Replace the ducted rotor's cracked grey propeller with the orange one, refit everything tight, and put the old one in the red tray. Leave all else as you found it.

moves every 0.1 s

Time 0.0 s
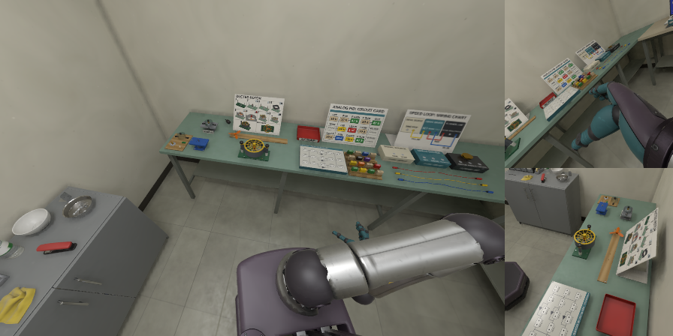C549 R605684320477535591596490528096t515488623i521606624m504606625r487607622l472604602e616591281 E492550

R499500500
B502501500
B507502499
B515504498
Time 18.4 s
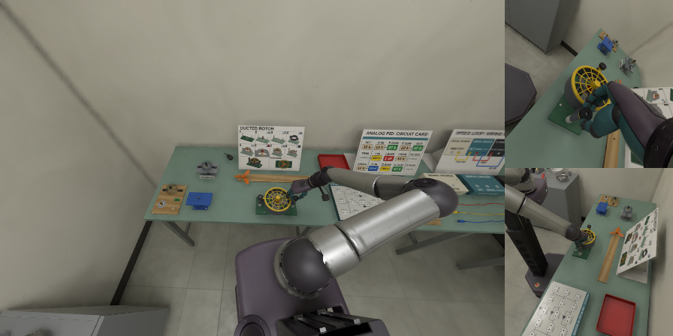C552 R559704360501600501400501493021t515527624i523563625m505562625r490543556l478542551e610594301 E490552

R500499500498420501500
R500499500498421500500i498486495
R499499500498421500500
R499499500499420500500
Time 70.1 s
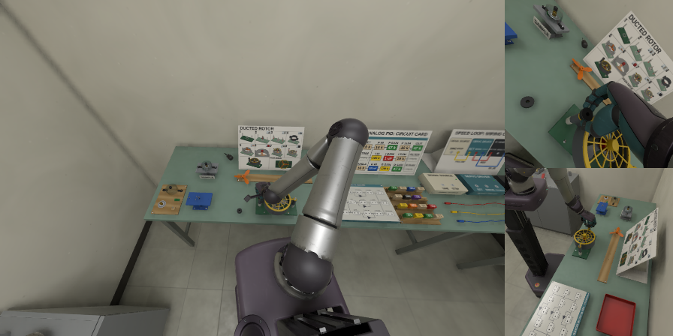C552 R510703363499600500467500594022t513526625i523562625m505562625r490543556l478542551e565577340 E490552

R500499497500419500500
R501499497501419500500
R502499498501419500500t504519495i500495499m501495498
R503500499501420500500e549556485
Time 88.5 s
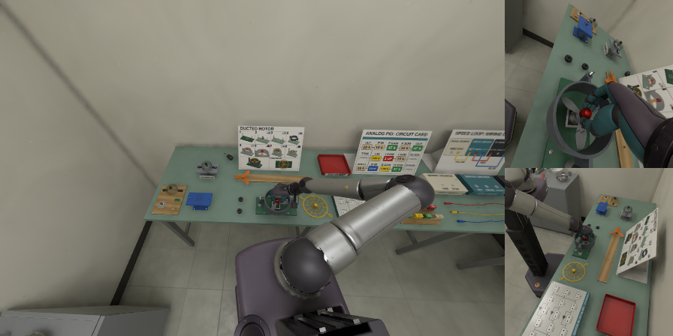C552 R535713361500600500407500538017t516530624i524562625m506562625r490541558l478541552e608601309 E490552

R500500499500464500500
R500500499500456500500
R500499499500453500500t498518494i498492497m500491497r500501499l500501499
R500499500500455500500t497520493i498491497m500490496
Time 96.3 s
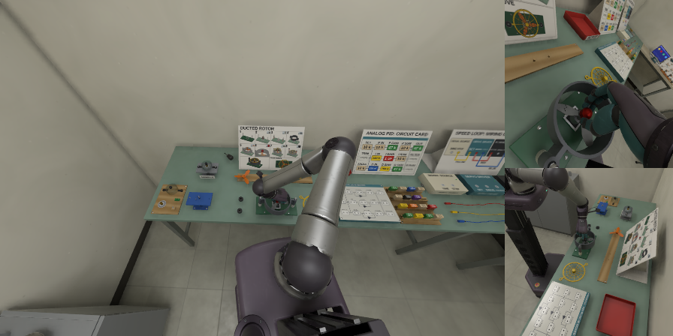C552 R536712362500600500596500527017t514530624i524561625m506562625r490543556l478542551e570596345 E490552

R499498499500417500500
R499498498501418500500e525467475
R499498498501418500500t503517495
R499499498501417501500e539475463
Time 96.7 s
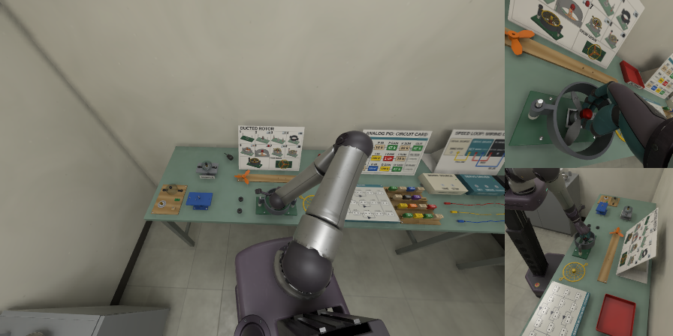C552 R535712362500600500541500591017t513529624i524560625m506562625r490543556l478542551e576586339 E490552

R499498498501417501500e548483456
R499499497500417500500e559499449
R500499496500420500500t505519494i499498499m500493497
R501500497500425499500
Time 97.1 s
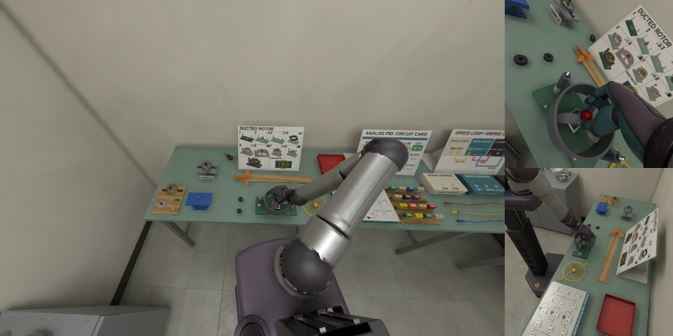C552 R533712361499600499446500584017t512528625i523557624m506561625r490543556l478542551e591583325 E490552

R505500499501427499500e564564443
R506499501502426499500
R504499501501424500500i499498500m500494498
R503498502500421501500
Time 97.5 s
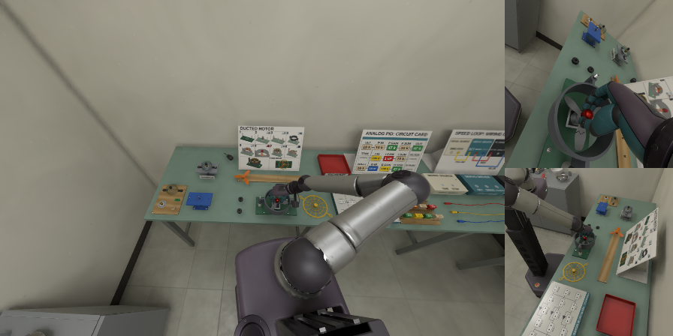C552 R534713361501600500405502530016t518530624i523558624m506561625r490543556l478542551e607602312 E490552

R502498502499419502500t497516495i499496498m500493497
R500499502499418502500
R499499502499418501500t495515496i499495498e457517555
R498498502499418501500
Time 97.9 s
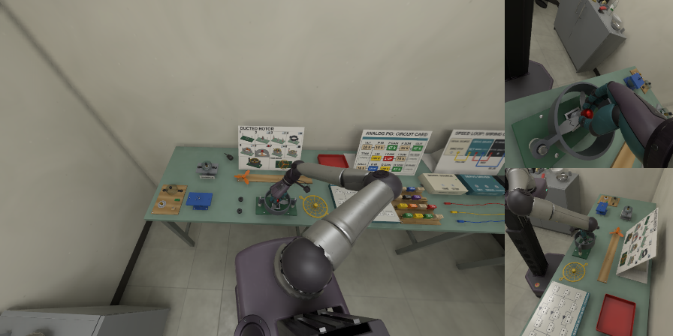C552 R535713361501600501422501438015t519531624i523559624m505562625r490543556l478542551e600612323 E490552

R498498502499418500500
R497498502499418500500
R496498501499418499500t495515495e451499539
R496498500499418499500e455497532
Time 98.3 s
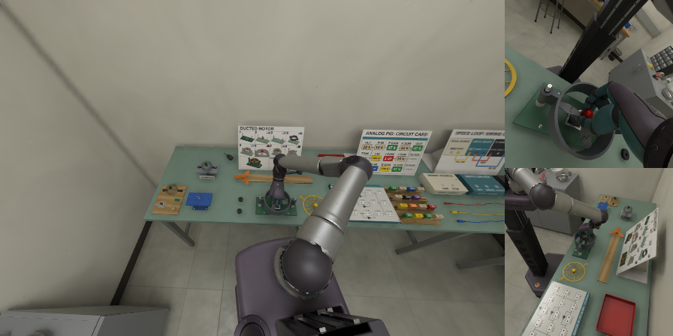C552 R536712361500600501498501400016t518531624i523559624m506563625r490543556l478542551e585611337 E490552

R496498500499431499500e465496523
R496498499499454499500t494515495
hold
R496499498
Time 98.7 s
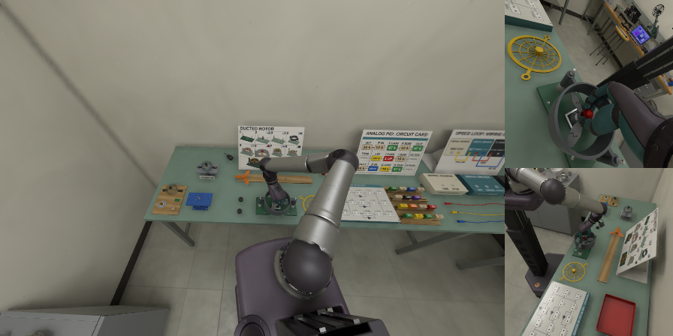C552 R536712361500600501553500415016t518531624i523560624m506563625r490543556l478542551e577610343 E490552

hold
Rt493515495
hold
Rt497507498i500497499m500496499
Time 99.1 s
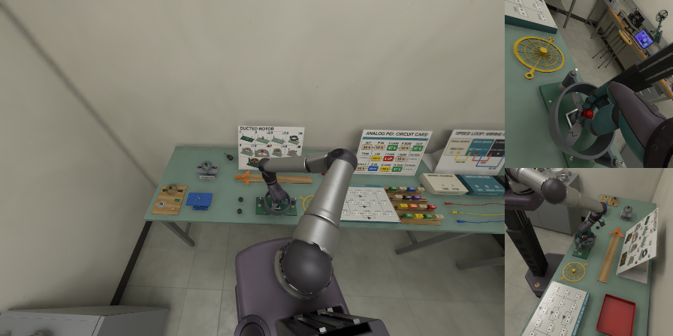C552 R536712361501600500557500418016t516531624i523559624m506563625r490543556l478542551e576610343 E490552

Rt501500500i500501500m500499500
R496499497500507501500t501498500i500502500m500502500
R496499497500518501500t500496500i500504500m500504500
R497500498500535501500t498495499i500505500m500506499r500499502l500499501e515509491
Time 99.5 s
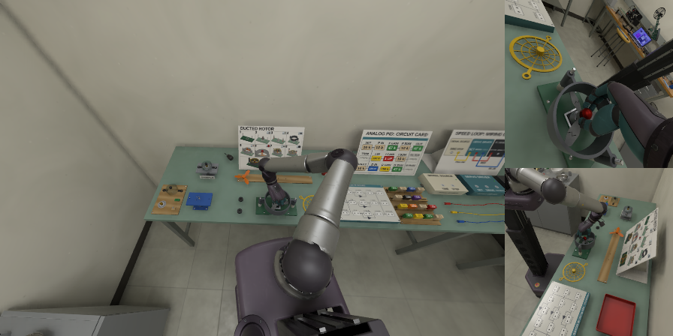C552 R536712361500600500555500416021t518528625i523562624m506564626r490543556l478542551e577610343 E490552

R498500499500554501500t497496500i500507501m500504500r501497503l500500503
R500500499500568501500t498498500i500505501r500499505l500499503e538516475
R500499499500577500500t499500500m501500500r500499504l501498506
R500499499500580501500e550511458
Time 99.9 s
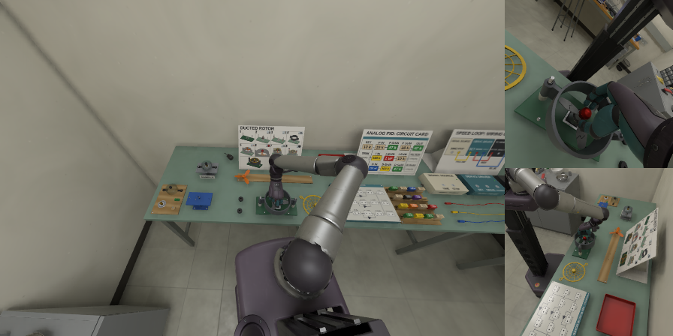C552 R535712361500600501493501400031t515524624i523569625m506569626r490541561l478540555e586613337 E490552

R500499499499582501500r500500502l500500503
R500498500500582501500r500500502l500500502e552504444
R500498500500582501500r500500502
R500498500500582501500r500500502
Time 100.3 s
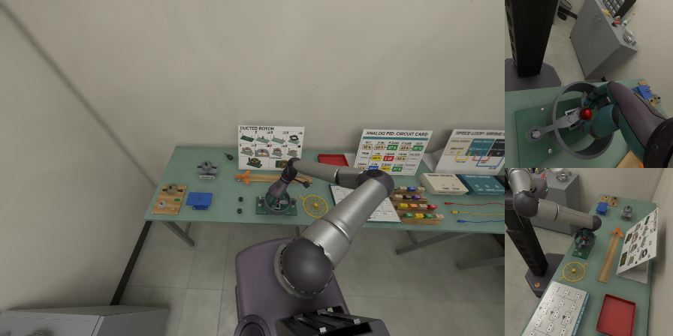C552 R535712361501600501420501441030t515524624i523569625m507569625r490541563l478539559e601614321 E490552

R500498500500582501500r500500502
R500498500500581502500r500500502
R499498499501577502500
R498498498501573502500
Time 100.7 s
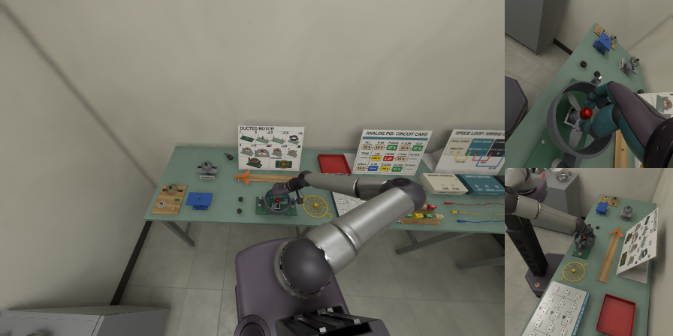C552 R535713361501600499402502522030t515524624i523569625m507569625r490541566l478539559e608604310 E490552

R497498498501570502500
R499497499501569501500e428430560
R502496501502572500500
R506497502502576498500
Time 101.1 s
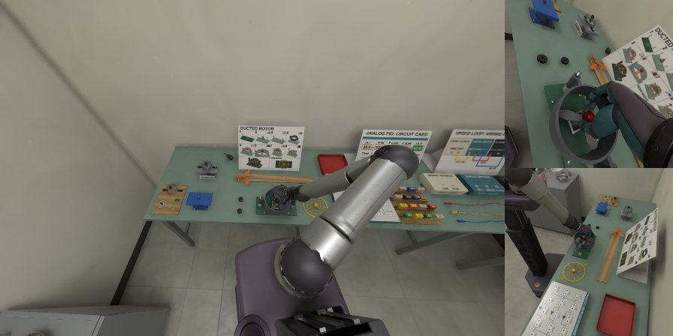C552 R533712361497600498442500582030t515524624i523569625m507569625r490541566l478539559e591583325 E490552

R508498501501579497500e432493550
R508499498500581496500e441507544
R507500496499582496500e449516538
R505500495499582497500e459522532
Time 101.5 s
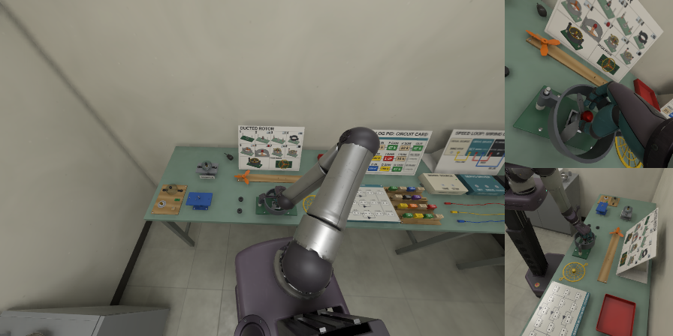C552 R534712363497600501523500597031t515524624i523569625m507569625r490541566l478539559e573583339 E490552

R503500494498581497500e467525526
R501500494498581498500e478528520
R499499494498581499500e486530515
R498499495499582499500e495531511
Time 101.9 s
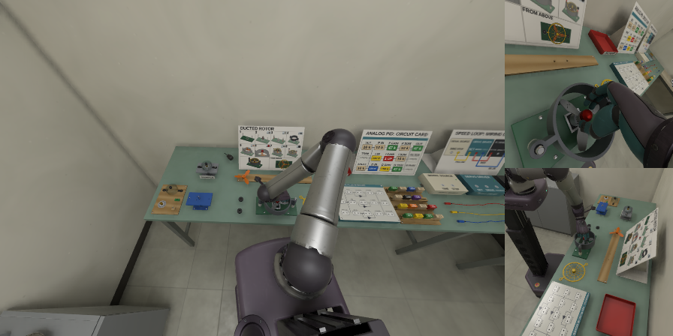C552 R536712362499600501584500555031t515524624i523569625m507569625r490541566l478539559e566591345 E490552

R498499496499582500500e504531506
R498499496499582500500
R498499497498582500500
R498499497498582501500
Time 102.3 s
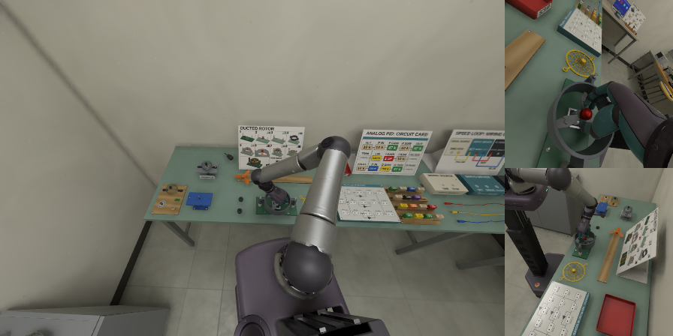C552 R536712361500600501592500461030t515524624i523569625m507569625r490541566l478539559e568599346 E490552

R498499498499582501500
R499499499499582501500e537524483
R499499500499582501500
R500500499499582501500
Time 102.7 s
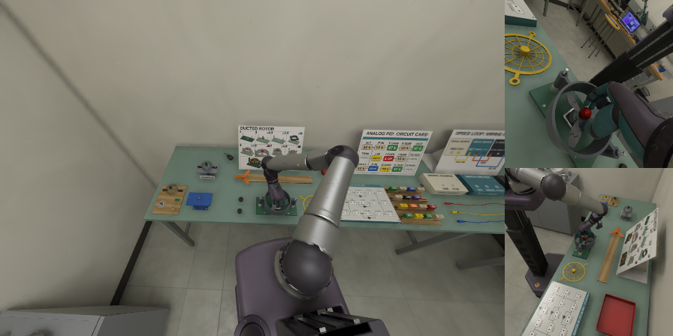C552 R535712361500600501530501405030t515524624i523569625m507569625r490541566l478539559e577607342 E490552

R500499500499582501500
R500499500500582501500
R500499500500582501500
R500499500500582501500
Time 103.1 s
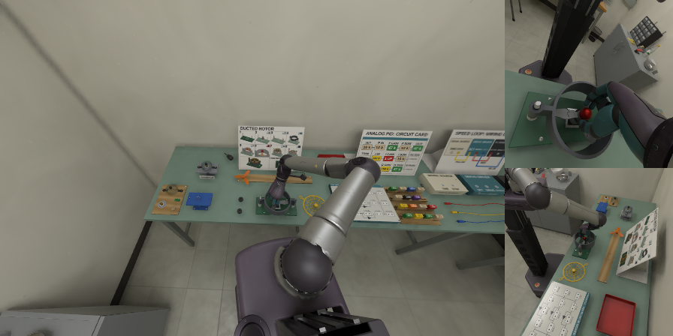C552 R535712361500600501456501410030t515524624i523569625m507569625r490541566l478539559e592609331 E490552

R500499500500582501500
R500498500500582501500
R500498499500582501500e531477452
R500498499500581501500e518470465
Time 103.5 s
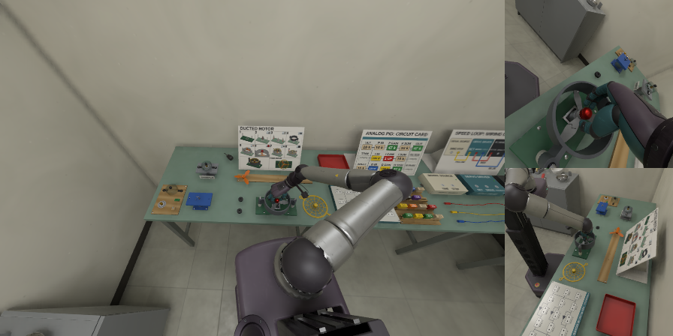C552 R535713361502600500401502486030t515524624i523569625m507569625r490541566l478539559e604605316 E490552

R500498499501565502500
R500497499501542502500
hold
hold
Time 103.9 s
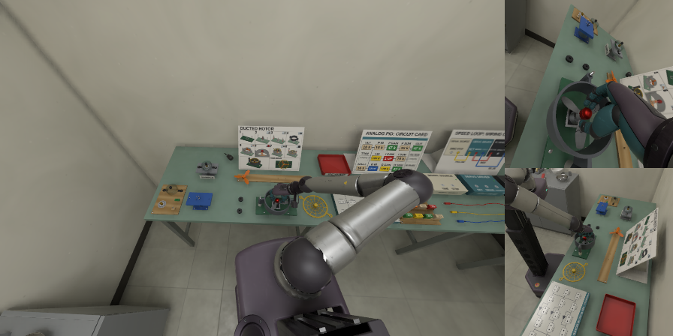C552 R535712361500600500409500540030t515524624i523569625m507569625r490541566l478539559e606597311 E490552

hold
hold
Ri500499500m500499500
R499500499t500504500i500495500m500495500
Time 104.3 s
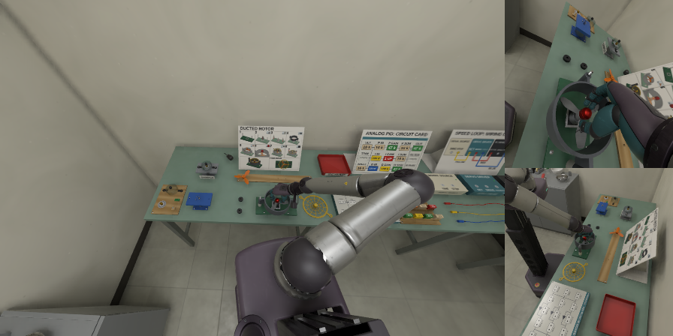C552 R535712361500600500410500543029t515524624i523569625m507568625r490541566l478539559e606597311 E490552

hold
Rt500504500i500495500m500495500
Rt500504500i500495500m500495500
Rt500499500i500495500m500495500
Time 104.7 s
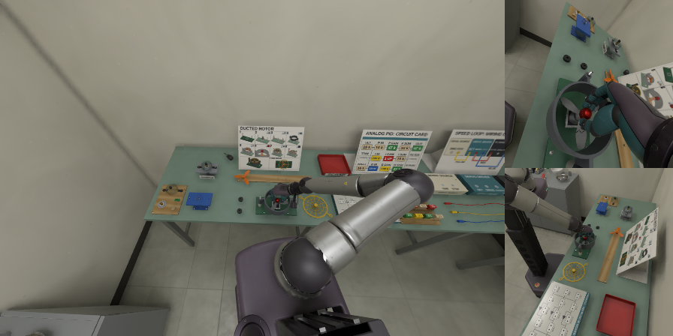C552 R535712361500600500410500543020t515528625i524563626m507563626r490541566l478539559e606597311 E490552

R499500499500498500500t499500500i500499500m500499500
R500500499500489500500t500507498i500498499m499497498
R500500498500475500500t501515496i499495498m499494497r500500497l501500498
R500500499500456500500t502519494i499493497m499492496
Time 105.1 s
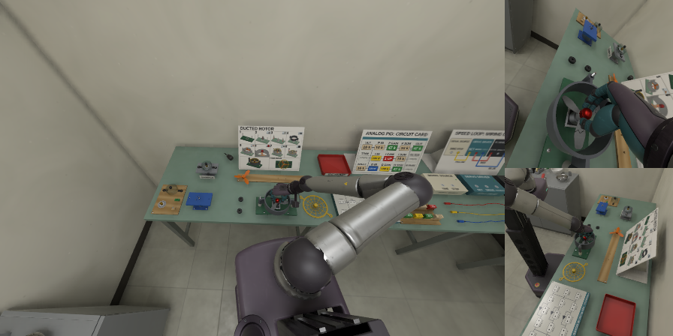C552 R535712361500600500406500534018t516529624i524562625m506562625r490541565l478539559e607600310 E490552

R499499499500439500500t501517495r500500497l501501497
R499499499500427500500i499493498m500492497r500500497
R499499499500421500500l500500498
R499499499500419500500t500516495r500500497l500500498
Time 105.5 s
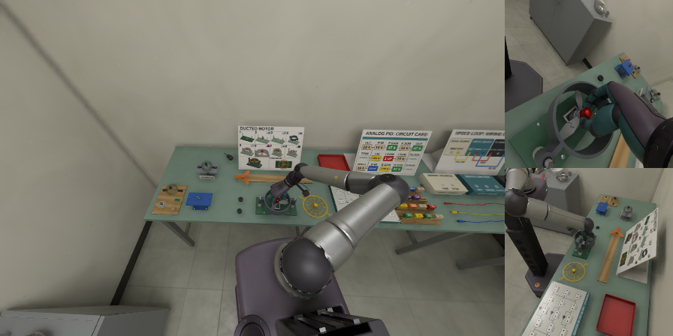C552 R535712361500600501410501456017t516529624i524561625m506562625r490541561l479540555e604611317 E490552

R499499499499419500500l500500498
R499499500499418500500r500501497l500501498
R499499500499418499500
R499499499499418499500t499516496r500501498l500501498
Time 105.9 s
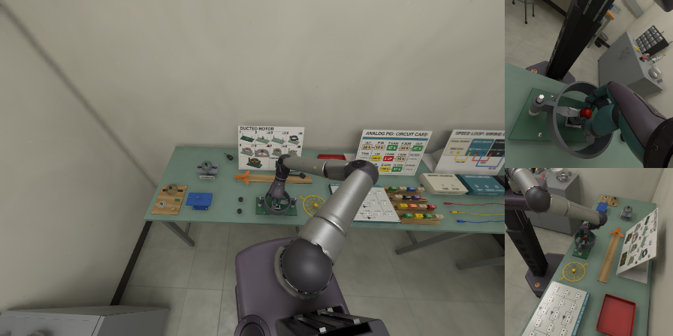C552 R535712361499600501475501403017t516529624i524561625m506562625r490541558l478541553e591613333 E490552

R499499499499418499500
R499499499499418499500
R499499499500418499500t499516495r499501499l500500499
R498499499500418499500e464478518
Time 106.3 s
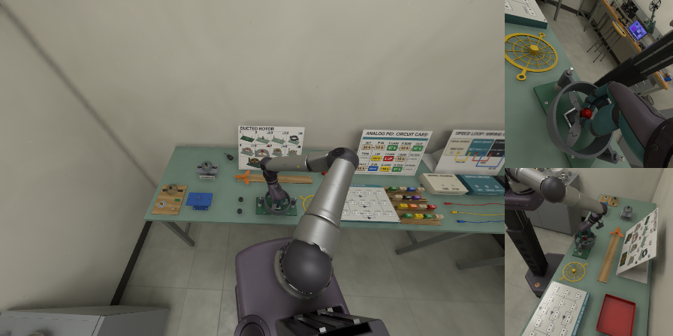C552 R536712361499600501549501413017t516529624i524561625m506562625r490542557l478542551e577608343 E490552

R498499499500418499500
R498499499500418499500e477475508
R499499499500418499500
R499499499500417499500
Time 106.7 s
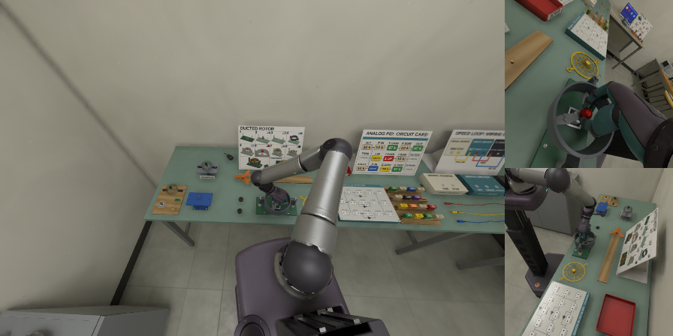C552 R536712361499600500600501491017t516529624i524561625m506562625r490542556l478541551e569600346 E490552

R499499499500417499500e495468495
R499499499500418499500
R499499498500419500500e511469485
R499498498500419500500
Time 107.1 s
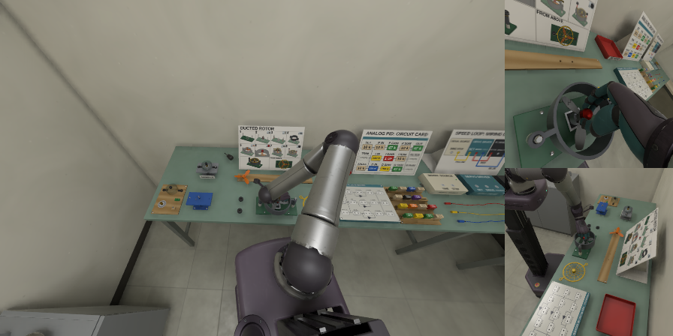C552 R536712362500600500578500563017t515529624i524560625m506561625r490542556l478541551e568590344 E490552

R499498498500419500500e528472474
R499498498500418500500
R499498497501418500500
R499498497501418501500e554490455
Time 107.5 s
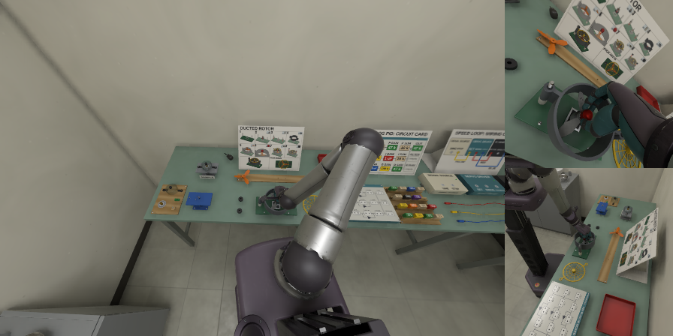C552 R534712362499600500491500600017t514528624i523558624m506561625r490542556l478541551e577582336 E490552

R500499496501419500500
R502500496500423500500i499498499m500494497r500501499
R504500497500428498500e579555433
R507500499501431498500t502519494i500498499m500495498e569572438
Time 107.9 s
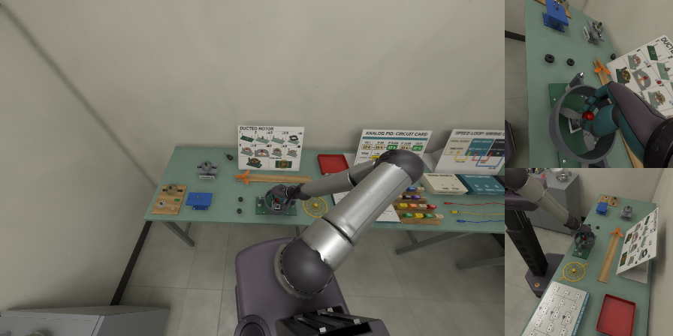C552 R533712360499600499421500561015t515529624i522556623m506561625r490543556l478542551e597587320 E490552

R507499502502431499500e547577458
R506498504501428501500m500493498e524570482
R504498504500424502500t495514496m500492497e499557513
R502498504500422502500t493513496i499497499e482541534
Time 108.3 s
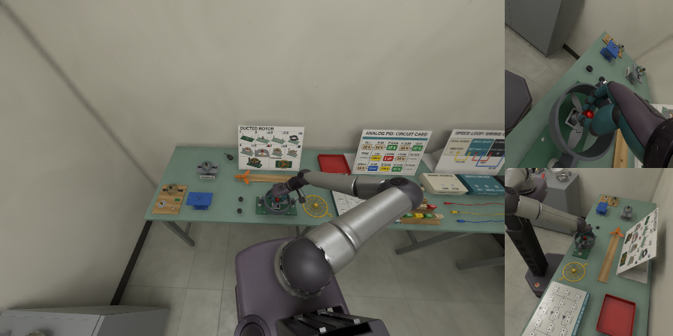C552 R535712361501600500401501488012t520532623i523556623m506562625r490543556l478542551e608608312 E490552

R500498505499420501500t492512496e468526550
R499498505499420501500e458515557
R498498505499419501500e451507558
R497498504499419500500e448501554
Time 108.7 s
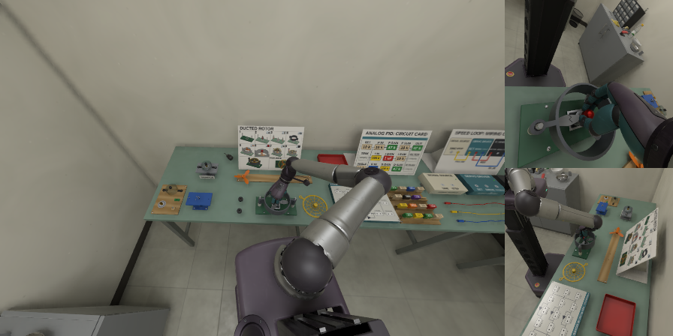C552 R536712360500600501444501417012t520532623i523556623m506562625r490543556l478542551e597614326 E490552

R495498504499419500500t491512496e448499548
R494498503499419500500e451498541
R494498502499419500500e453493535
R493498500499427499500e462489526
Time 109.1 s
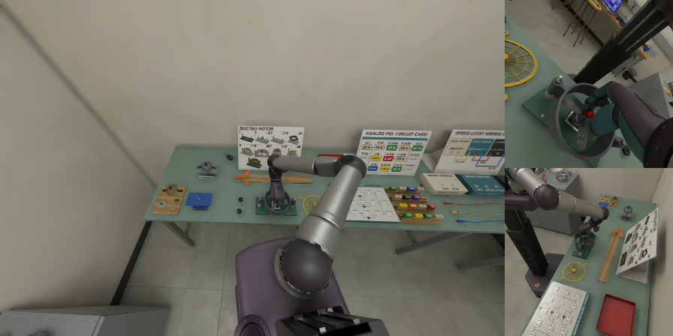C552 R536712361500600501526501404013t519532623i523556623m506563625r490543556l478542551e583613338 E490552

R493498499499449499500t490512496
hold
hold
hold
